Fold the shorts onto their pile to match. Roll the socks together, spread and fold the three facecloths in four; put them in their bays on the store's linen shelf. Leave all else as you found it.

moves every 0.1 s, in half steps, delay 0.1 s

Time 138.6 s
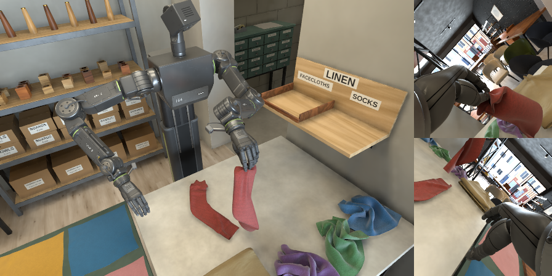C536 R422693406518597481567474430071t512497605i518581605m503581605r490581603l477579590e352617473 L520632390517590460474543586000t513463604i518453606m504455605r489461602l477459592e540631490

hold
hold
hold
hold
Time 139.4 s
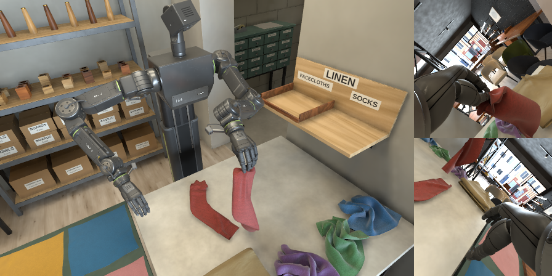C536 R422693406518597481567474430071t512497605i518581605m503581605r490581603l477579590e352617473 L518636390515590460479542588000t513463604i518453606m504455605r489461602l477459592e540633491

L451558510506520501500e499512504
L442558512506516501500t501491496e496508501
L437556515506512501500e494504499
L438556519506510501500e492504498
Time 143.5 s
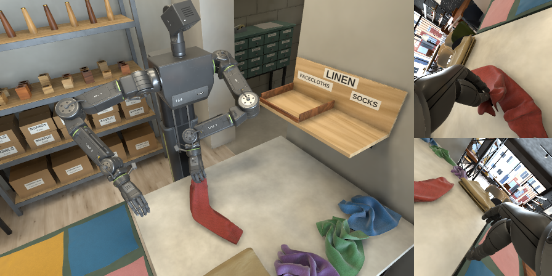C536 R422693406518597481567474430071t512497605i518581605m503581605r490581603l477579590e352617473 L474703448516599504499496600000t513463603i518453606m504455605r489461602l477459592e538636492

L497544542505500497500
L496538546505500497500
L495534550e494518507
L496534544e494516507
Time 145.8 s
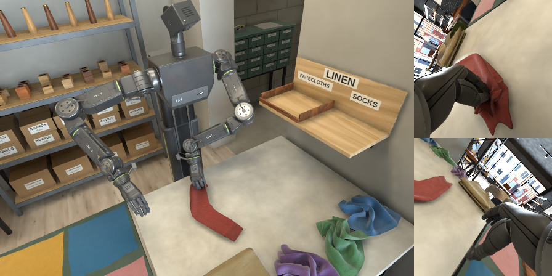C536 R422693406518597481567474430071t512497605i518581605m503581605r490581603l477579590e352617473 L473721457517598500499500600000t513464603i518453606m504455605r490460602l477458592e534650498

L500500508t500512501i499493499m500491500r500486501l500488500
L502500509t500507501i500496500m500497501r500494500l500495500
L502500509t500508500i500493500m500493500r500492500l501494500
L502500509t500503500i500498500m500497500r500497499l500497500
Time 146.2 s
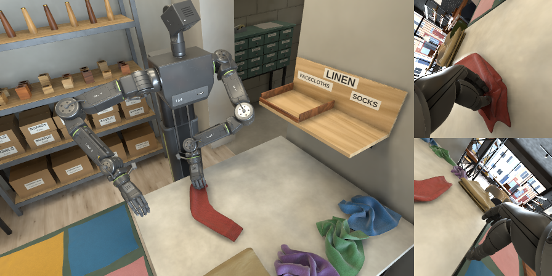C536 R422693406518597481567474430071t512497605i518581605m503581605r490581603l477579590e352617473 L473721458517598500499500600011t513473604i518449605m504449605r489448603l477448592e535650499

L500500508t500507500i500493500m500492500r500492500l500493500
L500498508t500502500i500498500m500497500r500497500l500496500
L500498508t500507500i500493500m500493500r500493500l500492500
L500500508t500503500i500497500m500498500r500498500l500497500
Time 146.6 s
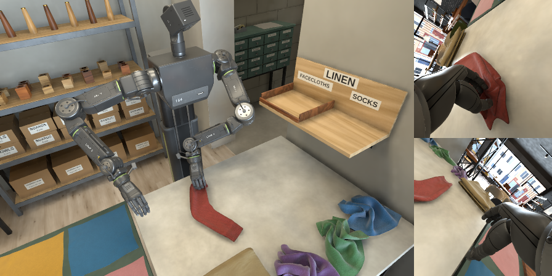C536 R422693406518597481567474430071t512497605i518581605m503581605r490581603l477579590e352617473 L473721459517598500499500600022t513478604i518443605m504443605r489442602l477441592e535651499

L500500508t500508500i500493500m500493500r500493500l500493500
L500500508t500502500i500498500m500498500r500498500l500498499
L500500508t500507500i500493500m500493500r500493500l500493499
L500500508
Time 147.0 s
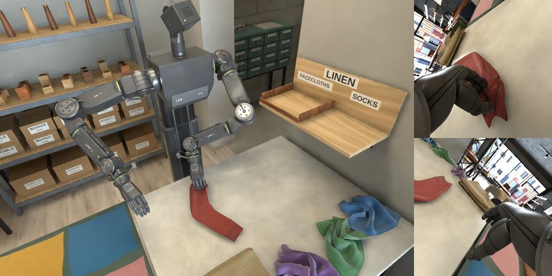C536 R422693406518597481567474430071t512497605i518581605m503581605r490581603l477579590e352617473 L473722460517598500499500600034t512484604i518438605m504437605r489437602l477436592e535651499

hold
hold
hold
L502488502498500500500
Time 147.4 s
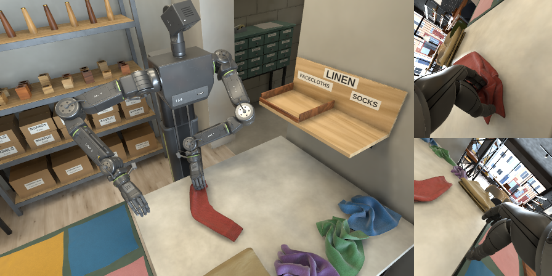C536 R422693406518597481567474430071t512497605i518581605m503581605r490581603l477579590e352617473 L473722460517598500499500600043t512489604i518433605m504433605r489432602l477431591e535651499

L502478502496500499500e503478486
L502464502494500501500e498448465
L500456502e491422447
L500458502496500501500e487420448
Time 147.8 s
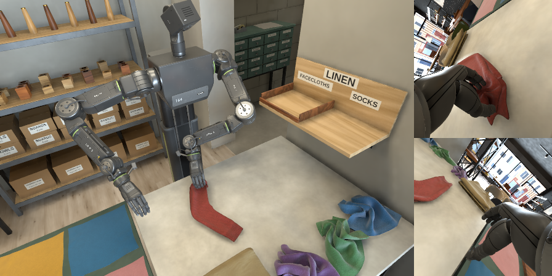C536 R422693406518597481567474430071t512497605i518581605m503581605r490581603l477579590e352617473 L473717460517598498499502600044t512489604i518433605m504432605r489432602l477430591e535645495

L502466502496500499500e486436460
L502478502e491460477
hold
hold
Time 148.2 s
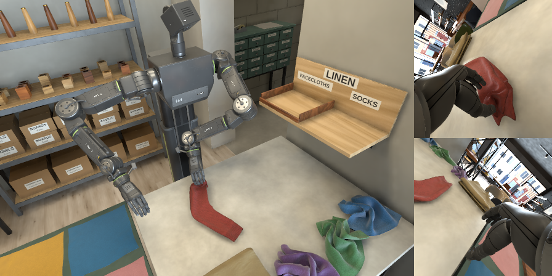C536 R422693406518597481567474430071t512497605i518581605m503581605r490581603l477579590e352617473 L473713460517598496499504600044t512489604i518433605m504432605r489432602l477430591e534637490

hold
hold
L497498503
L486494509503504505500
L463488519506508510500e500518508
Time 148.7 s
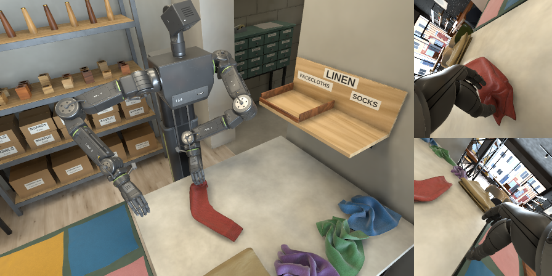C536 R422693406518597481567474430071t512497605i518581605m503581605r490581603l477579590e352617473 L472713461517598496500504600044t512489604i518433605m504432605r489432602l477430591e533637490

L434476529508512518500e500538518
L408458535510518527500e497558530
L389436537510522537500e497572540
L384412532509524545500e497584553
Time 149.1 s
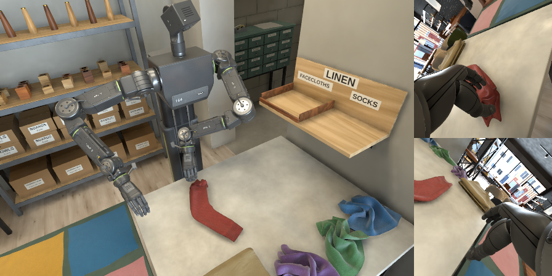C536 R422693406518597481567474430071t512497605i518581605m503581605r490581603l477579590e352617473 L459707465505600501508499600044t512489604i518433605m504432605r489432602l477430591e533644494

L396390518505524550500e494596566
L420370499497520553500e490604582
L462362477488514553500e488608600
L513364458479504549500e485608615
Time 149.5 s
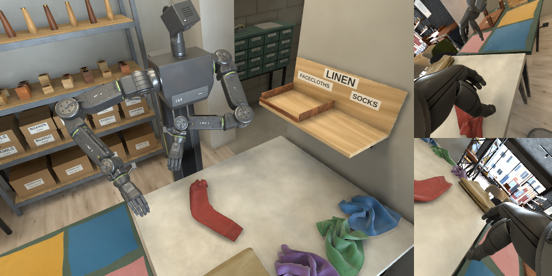C536 R422693406518597482567474430071t512497605i518581605m503581605r490581603l477579590e352617473 L443688467477597503520501598044t512489604i518433605m504432605r489432602l477430591e532659505

L574382443475492540500e483602632
L630410438470482526500e479594643
L682446446469472512500e477584653
L721484464472464496500e474570658
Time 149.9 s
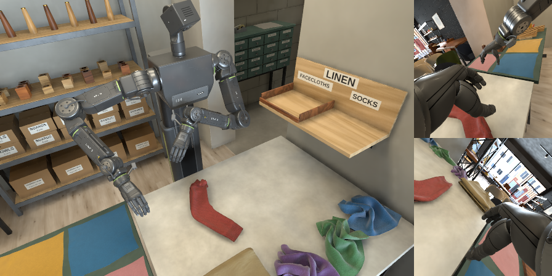C536 R422693406518597481567474430071t512497605i518581605m503581605r490581603l477579590e352617473 L458671457460591488513519597044t512489604i518433605m504432605r489432602l477430591e529675526

L745516492478458481500e473554660
L753538525486458468500e472538658
L746552554493460458500e473522650
L729556577502464451500e476510638
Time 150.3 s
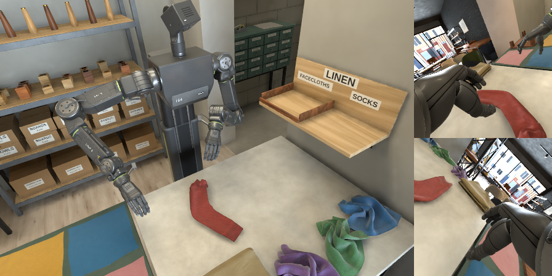C536 R422693406518597481567474430071t512497605i518581605m503581605r490581603l477579590e352617473 L492673455472592473497528596044t512489604i518433605m504432605r489432602l477430591e526681545

L702552589507468450500e477502622
L668542592510474453500e482496602
L633532584511480459500e484494581
L596522566511486470500e490494557
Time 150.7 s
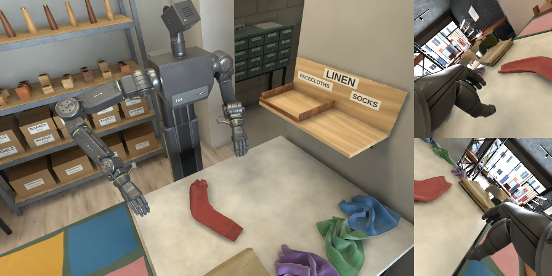C536 R422693406518597481567474430071t512497605i518581605m503581605r490581603l477579590e352617473 L527682470503596474487527596044t512489604i518433605m504432605r489432602l477430591e523682569

L558512543508492481500e493494533
L530506523e495496515
Le497498505
hold
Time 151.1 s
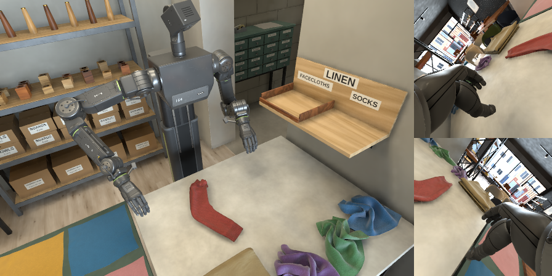C536 R422693406518597482567474430071t512497605i518581605m503581605r490581603l477579590e352617473 L534684475511597477486524596044t512489604i518433605m504432605r489432602l477430591e522681574

L502500502500500498500
hold
R501498504r500501500
R513500513500504500500
R529504527502510502500t500499500i500501500m500501500r500501500l499503499
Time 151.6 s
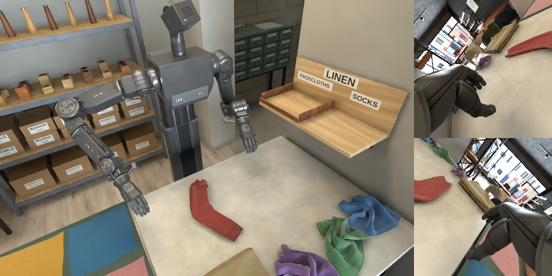C536 R422693406518597481567474430071t512497605i518581605m503581605r489581603l477579590e352617473 L535684475512597478486524596044t512489604i518433605m504432605r489432602l477430591e522681574

R552510542503518503500 L501498504
R570514556507524506500i500502500m500501500r500501500l500503499
R582518565507526504500i500501500m500501500
R589520571507526504500t501499500i500501500m500501500r500502499l500501499
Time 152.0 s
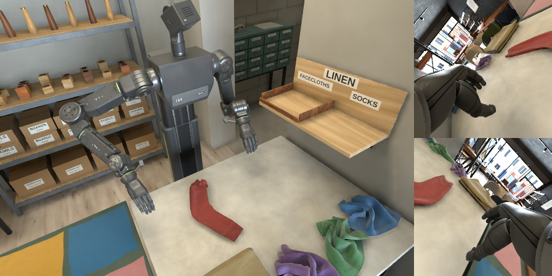C536 R429695412514597482560478423073t512496605i518582605m503582605r489582603l477582589e353631478 L535684476512597477486524596044t512489604i518433605m504432605r489432602l477430591e522681574

R589522571507526504500m500501500
R589522571507528506500t500499500i500501500m500501500l500502499
R587524570509528506500m500501500r500501500
R585524572509528506500
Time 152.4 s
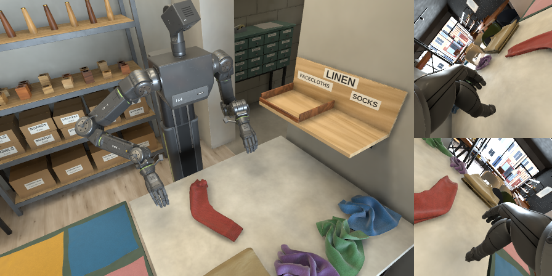C536 R441698422509598484549482415075t513495605i518583605m503583605r489584602l477581589e359647483 L535684476512597478486524596044t512489604i518433605m504432605r489432602l477430591e522681574

R588526577509528504500
R593526582511528505500
R598526587512526503500
R599528589512526503500e634592581
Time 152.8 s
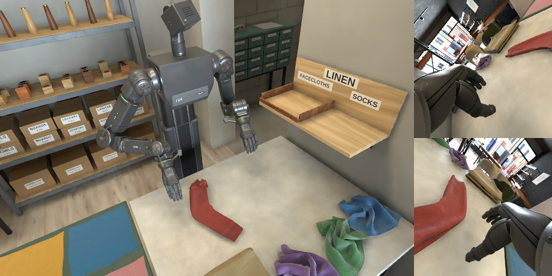C536 R457703435504599489534488407076t512495605i518584605m503583605r489584602l477583588e379670492 L535684476512597478486524596044t512489604i518433605m504432605r489432602l477430591e522681574

R592532586512526503500e653582624
R583538580514526503500e659564645
R564546563514526503500e639538633
R544554544511522505500e600516594
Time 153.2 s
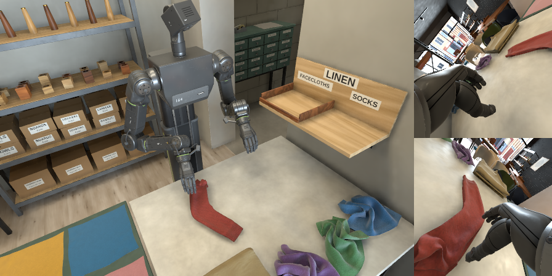C536 R471709448501600496520495402076t512495605i518584605m503583605r489584602l477583588e403682512 L535684476512597478486524596044t512489604i518433605m504432605r489432602l477430591e522681574

R525558526508516502500
R510556512
R501542504
R498524502500502500500
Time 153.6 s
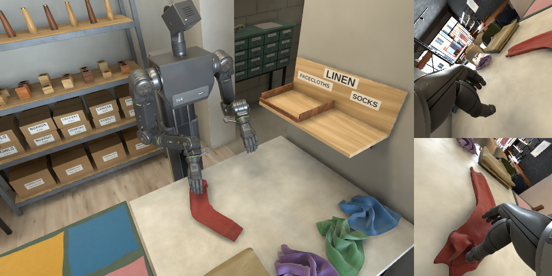C536 R476718453500600500512500401076t512495605i518584605m503583605r489584602l477583588e410682519 L535684476512597477486524596044t512489604i518433605m504432605r489432602l477430591e522681574

hold
hold
hold
hold
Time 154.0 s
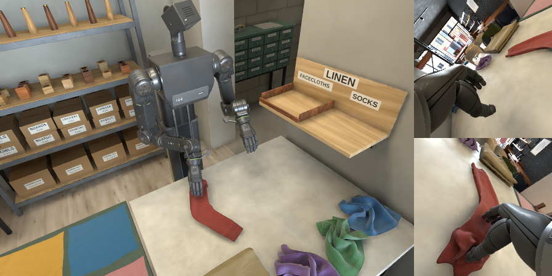C536 R475720453500600500511500401076t512495605i518584605m503583605r489584602l477583588e410682519 L535684476512597477486524596044t512489604i518433605m504432605r489432602l477430591e522681574

hold
hold
R498500498
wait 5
R498502502
R498504502
R498508502
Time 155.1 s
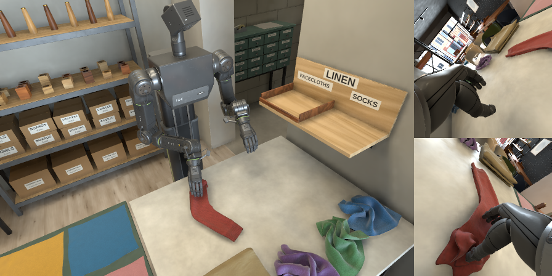C536 R475720453500600500511500401076t512495605i518584605m503583605r489584602l477583588e410682519 L535684476512597477486524596044t512489604i518433605m504432605r489432602l477430591e522681574

R500508502
R500508502
R500508502
R500506500
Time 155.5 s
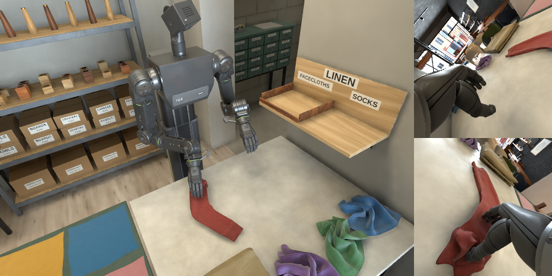C536 R475721453500600500511500401076t512495605i518584605m503583605r489584602l477583588e410682519 L535684476512597477486524596044t512489604i518433605m504432605r489432602l477430591e522681574

R500508500
R500506500
R498508502
R498508502
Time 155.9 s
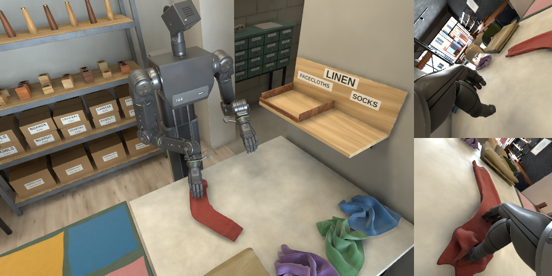C536 R475723453500600500511500401076t512495605i518584605m503583605r489584602l477583588e410682519 L535684476512597477486524596044t512489604i518433605m504432605r489432602l477430591e522681574

R498508502
hold
hold
hold
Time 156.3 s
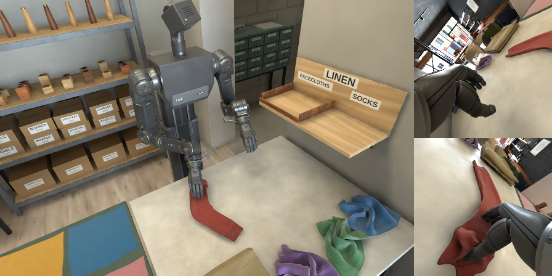C536 R475723453500600499511499401076t512495605i518584605m503584605r489584602l477583588e409682519 L535684476512597477486524596044t512489604i518433605m504432605r489432602l477430591e522681574

Rt500501500m500499500r500496500l500498501
Rt500507501i499496500m500498500r500494500l500496502
R499504504t501513502i499493502m500496501
Rt501517502i499491502m500494501r500497500
R499506506i500492501r500498500l500499501
R497508505
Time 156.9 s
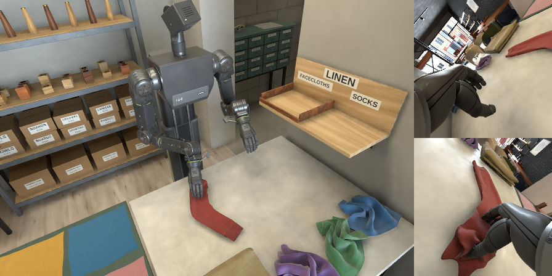C536 R475723453500600499511499401062t512505606i517579607m503580605r489578602l477579590e410682519 L535684476512597477486524596044t512489604i518433605m504432605r489432602l477430591e522681574

R497506505t501507500
R497506505t501507499i500497500m500498500r500498500l500499500
Ri500497500
R497506505t501506499i500496500m500497500r500498500l500498501
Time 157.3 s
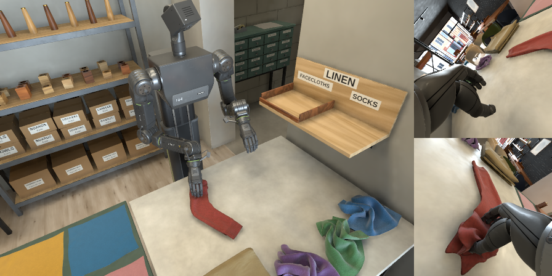C536 R475723454500600500511500401055t513509606i517576606m503578605r489577602l477578590e409682519 L535684476512597477486524596044t512489604i518433605m504432605r489432602l477430591e522681574

Rt501507499i500494500m500495500r500496500l500497501
R497506505t500508498i500492499m500493499r500494500l500494501
Rt500509498i500490499m500492500r500493500l500493501
R499504506t500509498i500490499m500491500r500492500l500492500
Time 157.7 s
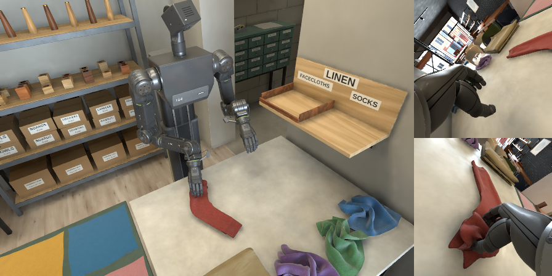C536 R475723454500600499511499401045t513516605i517572606m503574605r490572602l477574592e409682520 L535684476512597477486524596044t512489604i518433605m504432605r489432602l477430591e522681574

R499504506t501509498i500490499m500491500r500492500l500492500
R499506506t501508499i500490499m500492500r500492500l500493500
R499506506t500507499i500491499m500493500r500493500l500494500
Rt500506499i500492499m500494500r500494500l500494500
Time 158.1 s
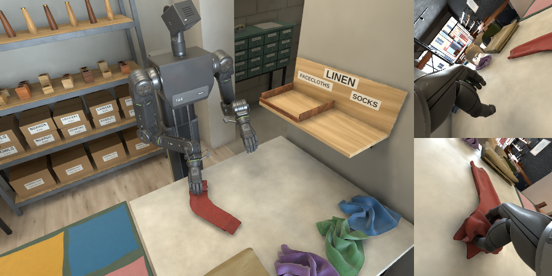C536 R475723455500600499511499401022t514527603i517561605m503563605r490561602l477563592e409682520 L535684476512597477486524596044t512489604i518433605m504432605r489432602l477430591e522681574

R499504506t500505499i500493499m500494500r500494500l500494500
R497504505t500505499i500494499m500495500r500495500l500495500
R496506507i500495499m500496500r500496500l500496500
Rt500505499i500495500m500496500r500497500l500497500
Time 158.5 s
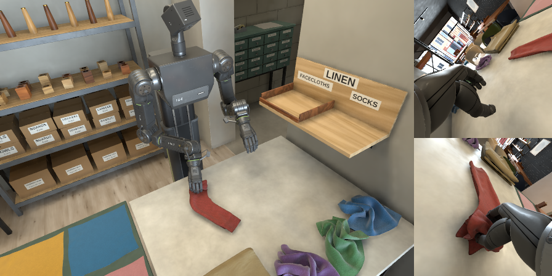C536 R475723455500600499511499401010t514532602i517554604m503556604r490554602l477556592e409682521 L535684476512597477486524596044t512489604i518433605m504432605r489432602l477430591e522681574

R499506506r500497500l500497500
R499504506t500505498i500495499m500497500r500497500
R498506508t500506498i500494499m500496500r500497500l500497500
Rr500497500
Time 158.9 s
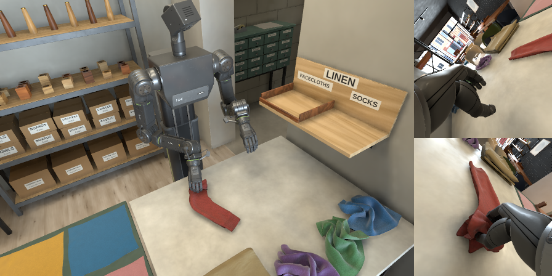C536 R475723456500600499511499401007t514533602i518552604m503553604r490551602l477553592e409682521 L535684476512597477486524596044t512489604i518433605m504432605r489432602l477430591e522681574

R498506508
Rt500507498i500494499r500498500l500498500
R498506508m501497500
Rr500498500
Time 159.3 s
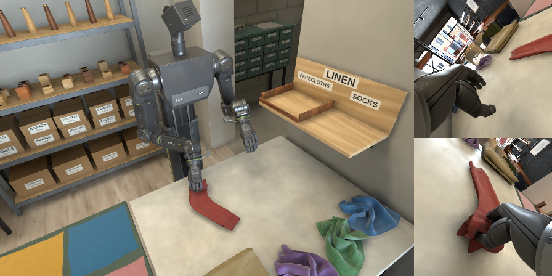C536 R475723456500600499511499401006t514533602i518551605m503552604r489549602l477550592e408682522 L535684476512597477486524596044t512489604i518433605m504432605r489432602l477430591e522681574

R498506508t501508497i499494498m500496499r500498500l500499500
Rt500509497r500498500l500499500
hold
Ri500494498
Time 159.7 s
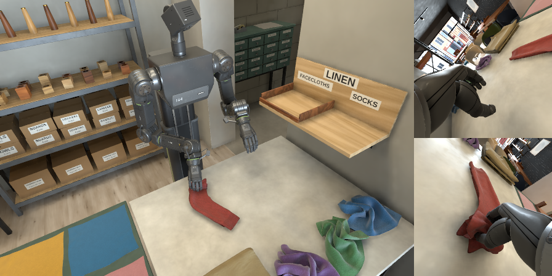C536 R475723457500600499511499401005t513533603i517551605m503551604r489548603l477548592e408681522 L535684476512597477486524596044t512489604i518433605m504432605r489432602l477430591e522681574

hold
hold
R498504502
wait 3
R496492491496492499500
R492478480492486498500
R490460463486476497500
R486446452485470495500r500498499l500499500
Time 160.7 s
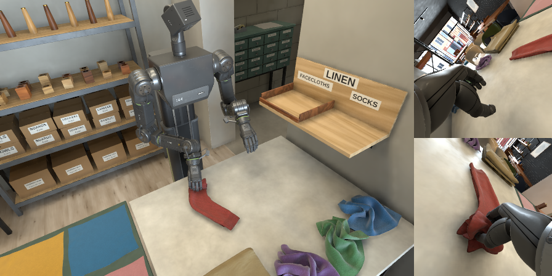C536 R475722456500600498514498401005t513533603i517551605m503550604r489548603l477548592e407681521 L535684476512597477486524596044t512489604i518433605m504432605r489432602l477430591e522681574

R483436445483464494500
R482432443481464494500
R480432440483464494500t500509497i500493498
R478432442485464495500
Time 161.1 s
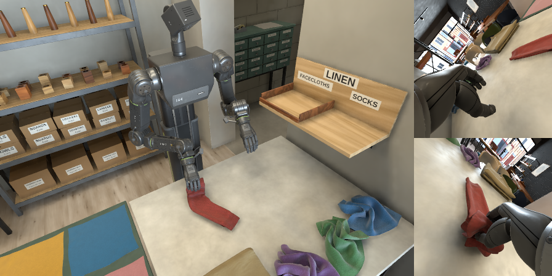C536 R472713447504599489531489406005t514533603i517551605m503550604r489547602l476548592e399681513 L535684476512597477486524596044t512489604i518433605m504432605r489432602l477430591e522681574

R476432441489464495500
R474434441491464496500m501497499
R472434441493464494500
R470434440495466495500t500509497
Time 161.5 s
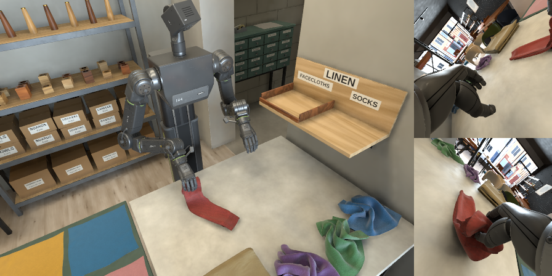C536 R469703438509598484549481415005t514533603i518551605m503550604r489547602l476548592e388677501 L535684476512597477486524596044t512489604i518433605m504432605r489432602l477430591e522681574

R470432442495466495500e426434408
R469432444495466495500m500497499
R469430446495466497500
R466432448495466497500t499510496
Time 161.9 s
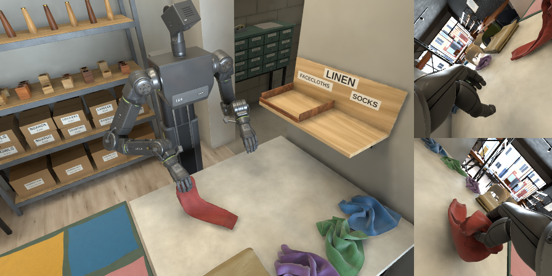C536 R464691427516597483565477428005t515533603i518551605m504550605r489547602l476548592e374664483 L535684476512597477486524596044t512489604i518433605m504432605r489432602l477430591e522681574

R466430450497466497500
R466430448498468498500
R468428450500468498500
R468426450500470498500
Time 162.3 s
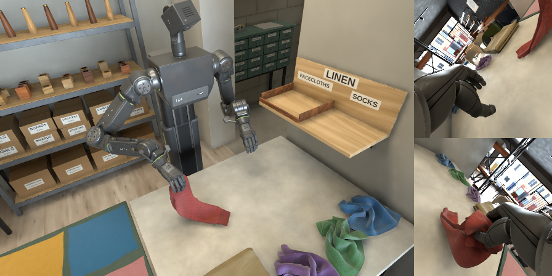C536 R459681419519597484576475440004t515533603i518551605m504550605r489547602l476548592e367652474 L535684475512597477486524596044t512489604i518433605m504432605r489432602l477430591e522681574

R467424454500470500500i499492498l500499500
R466422458500470500500
R465422462500470500500
R466420466500472498500m500496499r500498500
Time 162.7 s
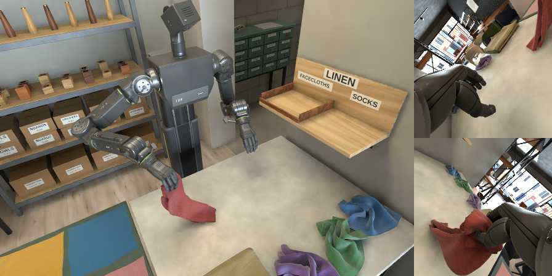C536 R453668410522597488586475455004t515533603i517551605m504550605r489546602l476547592e361634465 L535684475512597477486524596044t512489604i518433605m504432605r489432602l477430591e522681574

R470418471500474498500
R471418475500476498500
R475428482500482500500i500491497
R482444488500486500500
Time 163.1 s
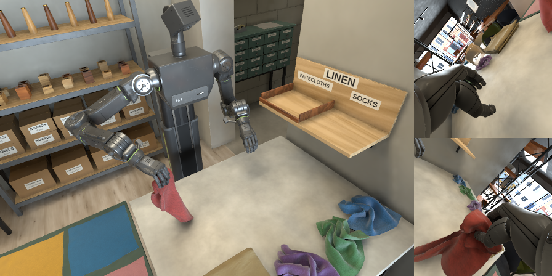C536 R448656405524597492591475468004t516533603i517551605m503549605r489545602l476547592e361628462 L535684475512597477486524596044t512489604i518433605m504432605r489432602l477430591e522681574

R489464495
hold
hold
hold
